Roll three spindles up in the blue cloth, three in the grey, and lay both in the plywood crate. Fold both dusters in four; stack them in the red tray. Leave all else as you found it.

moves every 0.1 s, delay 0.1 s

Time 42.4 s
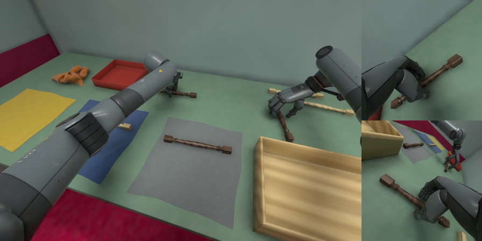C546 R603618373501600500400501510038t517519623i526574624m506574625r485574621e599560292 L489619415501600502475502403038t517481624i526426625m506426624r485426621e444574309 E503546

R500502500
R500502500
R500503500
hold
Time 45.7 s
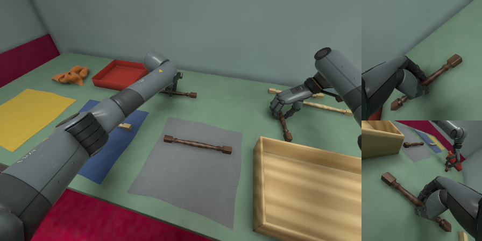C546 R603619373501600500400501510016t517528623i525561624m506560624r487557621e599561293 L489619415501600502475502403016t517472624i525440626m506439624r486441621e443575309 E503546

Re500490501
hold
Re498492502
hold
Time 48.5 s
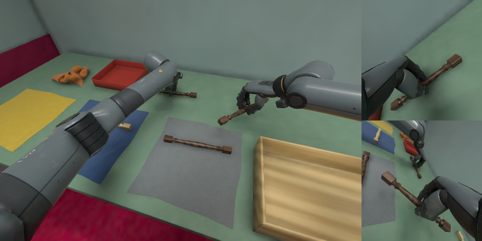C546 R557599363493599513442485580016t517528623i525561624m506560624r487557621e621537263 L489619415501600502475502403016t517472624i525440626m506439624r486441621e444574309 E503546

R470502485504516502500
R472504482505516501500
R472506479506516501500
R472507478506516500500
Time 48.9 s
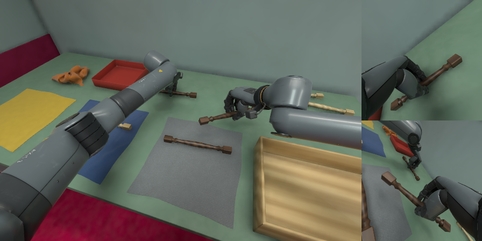C546 R544600356494598520463480591016t517528623i525561624m506560624r487557621e622543264 L489619415501600502475502403016t517472624i525440626m506439624r486441621e443574309 E503546

R472508477506516500500
R473508477506516500500e487525524
R473508477506516500500e480527530
R472508477506516499500e473529535
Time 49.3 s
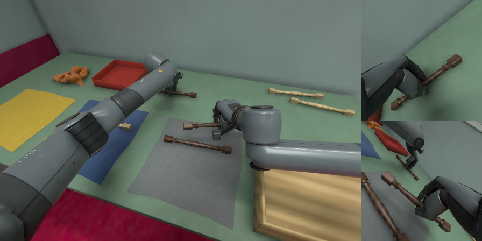C546 R532603346500596529487471595016t517528623i525561624m506560624r487557621e618553271 L489619415501600502475502403016t517472624i525440626m506439624r486441621e443574309 E503546

R472509477505516499500i500496500m500497499
R472509478505515499500
R475510479505514499500
R478511481504513499500
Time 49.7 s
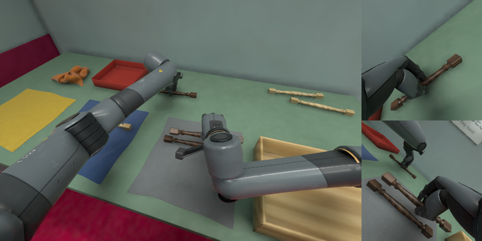C546 R520607336507593537509462592016t517528623i525561625m506560624r487557621e605567286 L489619415501600502475502403016t517472624i525440626m506439624r486441621e443574309 E503546

R482512485503510499500
R488514490502506499500
R494515495501503499500
R497513498e493504502
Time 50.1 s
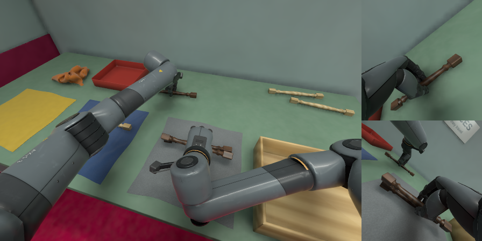C546 R513612329514590541523457587016t517528623i525561625m506560624r487557621e591578293 L489619415501600502475502403016t517472624i525440626m506439624r486441621e444574309 E503546

R499509499
R500506500
hold
R500501500500501500500
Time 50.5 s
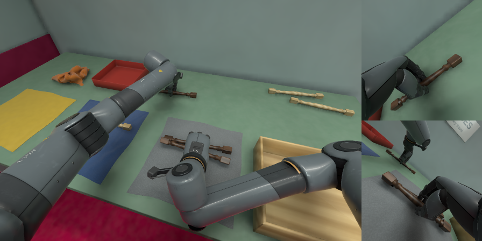C546 R512616329515590541523457587016t517528623i525561625m506560624r487557621e589579293 L489619415501600502475502403016t517472624i525440626m506439624r486441621e444574309 E503546

R500500500
hold
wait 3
R500501501
R500501502
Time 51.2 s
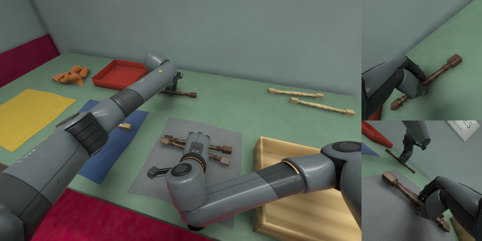C546 R512616329515590541524457587016t517528623i525561625m506560624r487557621e589580293 L489619415501600502475502403016t517472624i525440626m506439624r486441621e444574309 E503546

R501501503
R502500504
R502500505
R501500505
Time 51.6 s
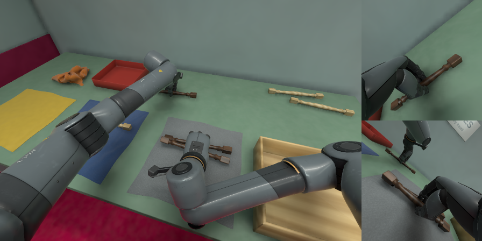C546 R513617330515590541524457587016t517528623i525561625m506560624r487557621e589579293 L489619415501600502475502403016t517472624i525440626m506439624r486441621e444574309 E503546

R501500504
R501500504
R501500503
Li499509497m500501500
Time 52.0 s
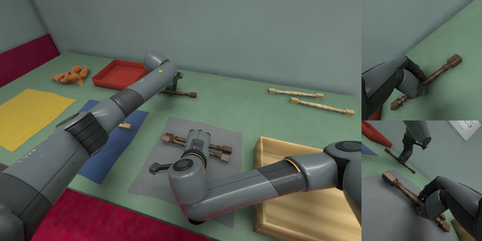C546 R513617332515590541524457587016t517528623i525561625m506560624r487557621e590579293 L489619415501600502475502403016t517472624i525440626m506439624r486441621e444574309 E503546

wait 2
R500499501t500505499i500497499m500498499r500499500
R501499501t501500500i500499500m500499500r500499500
R501499502t500499500i500501500m500501500r500501500
Rt500499500i500502500m500502500r500502500
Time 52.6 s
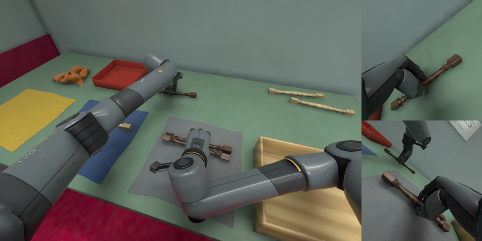C546 R513616333515590541524457587017t517527624i525561625m506560624r487557621e590579293 L489619415501600502475502403016t517472624i525440625m506439625r486441621e444574309 E503546

R500499501t500499500i500503500m500503500r500503500
Rt500498500i500503500m500503500r500504500
R500499500t500496500i501507500m500507500r499509500
Rt500498500i501505500r499509500
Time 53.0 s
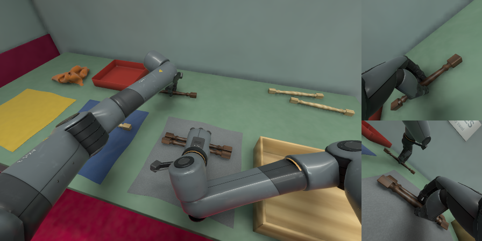C546 R513616333515590541524457587022t517525624i525564625m506563624r486560621e590578293 L489619415501600502475502403016t517472624i525440625m506439625r486441621e444574309 E503546

Rt500501500
hold
hold
hold
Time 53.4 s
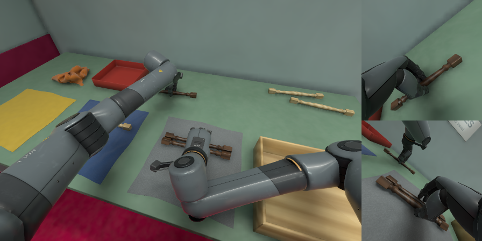C546 R513616333515590541524457587028t517524624i525569625m506568624r485569621e590578293 L489619415501600502475502403016t517472624i525440625m506439625r486441621e444574309 E503546

hold
R500498500t499496500i500504500m500504500r500504500
R500494499t499495500i501505500m500506500r500505500
R499489499
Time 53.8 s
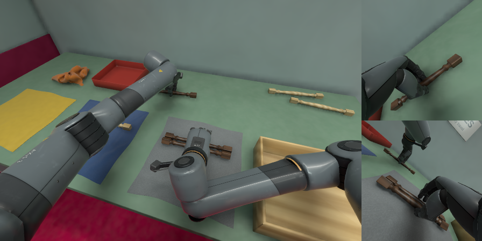C546 R513616333515590541524457587029t517524624i526570625m506569624r485570621e590578293 L489619415501600502475502403016t517472624i525440625m506439625r486441621e444574309 E503546

R500485498t500498500m500502500e501493503
R503482499499500500500r500501500e505490502
R509479502498500501500e510489498
R518479507497500501500e521487492
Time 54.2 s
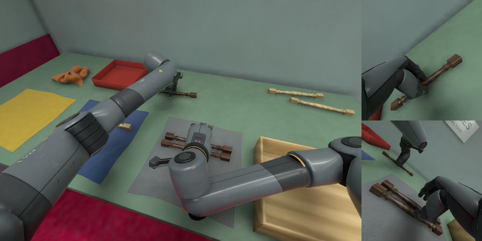C546 R514609333515590540524457587037t517520624i526574625m506574625r485574621e591576293 L489619415501600502475502403016t517472624i525440625m506439625r486441621e444575309 E503546

R527480512497500502500e528483486
R534481516496501503500e534479480
R539482517495501503500e536477474
R541484517495501503500e535476470
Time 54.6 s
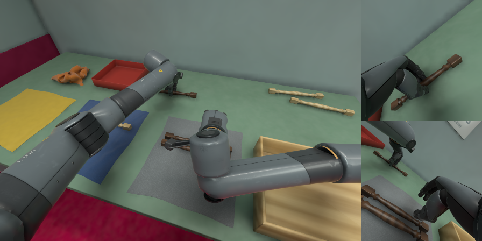C546 R525600337512593535526463589037t517520624i526574625m506574625r485574621e603568288 L489619415501600502475502403016t517472624i525440625m506439625r486441621e443574309 E503546

R542486517495501502500e531475469
R543489517496501502500e526476468
R544492516497501502500e525477464
R545495514497501501500e520477466
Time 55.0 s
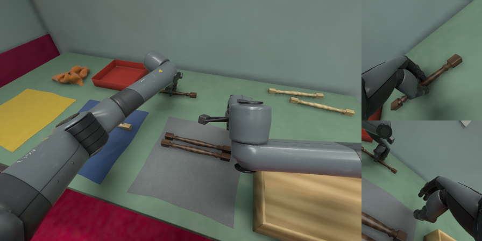C546 R543595344509596528528470591037t517520624i526574625m506574625r485574621e616558274 L489619415501600502475502403016t517472624i525440625m506439625r486441621e444574309 E503546

R546497513497502501500e517476467
R546497513497502501500
R546497513497501501500
R546497513498501501500
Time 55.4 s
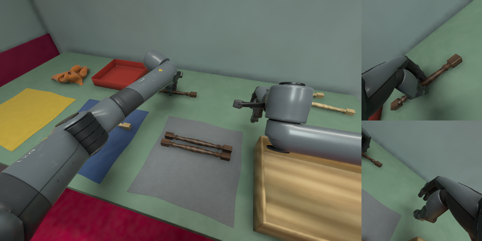C546 R563592350508597523531476592037t517520624i526574625m506574625r485574621e624547260 L489618415501600502475502403016t517472624i525440625m506439625r486441621e443574309 E503546

R546498513498502501500
R546498514497502501500
R546497514497501501500
R546497513497501501500
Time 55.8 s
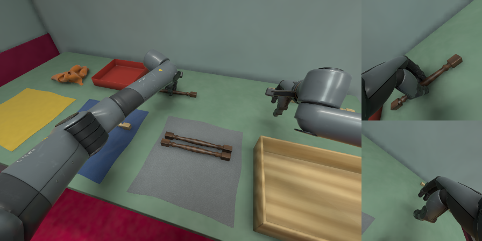C546 R583591356506598519533480592037t517520624i526574625m506574625r485574621e626540250 L489618415501600502475502403016t517472624i525440625m506439625r486441621e443574309 E503546

R545498512497502501500
R541498512
R535498511498501500500e500495500
R525498507
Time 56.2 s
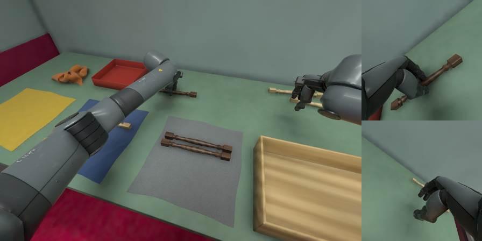C546 R602590361505599515534485593037t517520624i526574625m506574625r485574621e626538247 L489618415501600502475502403016t517472624i525440625m506439625r486441621e443574309 E503546

R514499504499501500500
R506500501
R502499501
hold
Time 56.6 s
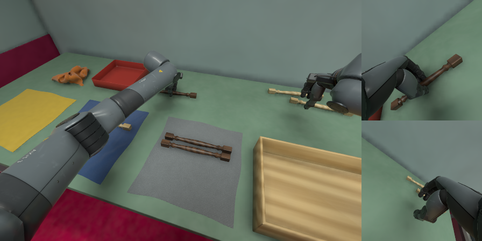C546 R610591363505599512535487593037t517520624i526574625m506574625r485574621e626538248 L489619415501600502475502403016t517472624i525440625m506439625r486441621e443575309 E503546

hold
hold
L500500500t502487497m500502499r500501500e496496502
Le492490503
L500500500e491488504
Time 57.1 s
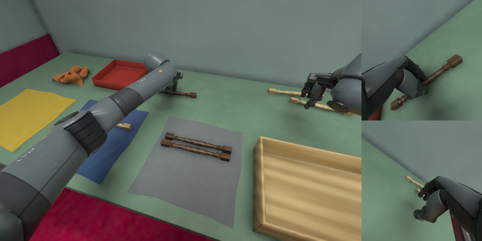C546 R610590363505599512536487593037t517520624i526574625m506574625r485574621e626538248 L489619415500600502475502403016t517472624i525440625m506439625r486441622e443574309 E503546

Le492487503
Le493487503
hold
hold
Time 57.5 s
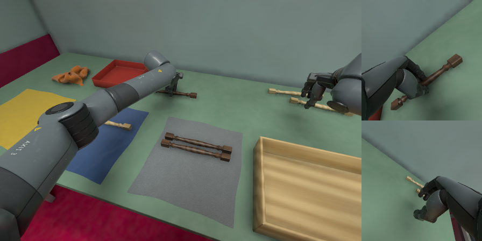C546 R610590363505599513536486592037t517520624i526574625m506574625r485574621e626538248 L489619415500600502475502403016t517472624i525440625m506439625r486441622e439568311 E503546

hold
L500497500
L500493500
L500486500
L500481499e495489503
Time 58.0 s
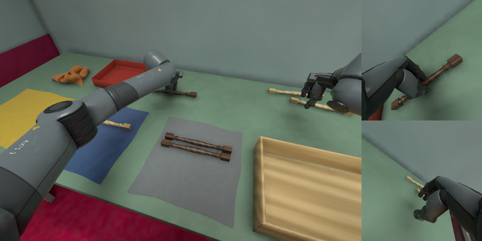C546 R610590363505599512536487593037t517520624i526574625m506574625r485574621e626538247 L489618415501600502475502403016t517472624i525440625m506439625r486441622e439567311 E503546

L501477496
L502477491501500500500
L503481483503501499500
L505487474504501499500
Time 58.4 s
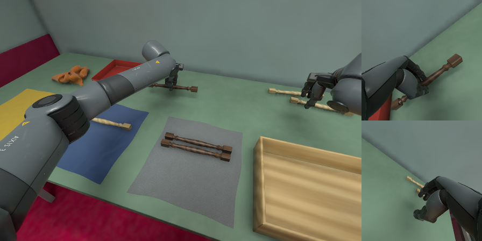C546 R610590363505599512536487593037t517520624i526574625m506574625r485574621e626538247 L490609413501600502475503403016t517472624i525440625m506439625r486441622e434563311 E503546

L507493464504501499500
L509496458505501499500
L510498455506501499500
L510499454506501498500e472509485
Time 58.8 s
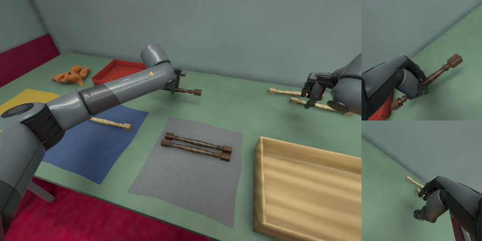C546 R610590363505599512536487593037t517520624i526574625m506574625r485574621e626538247 L493605399502599510473510404016t517472624i525440625m506439625r486441622e420567306 E503546

L510500453505501498500
L510500453505502499500
L511500453506502499500
L511500453506501498500
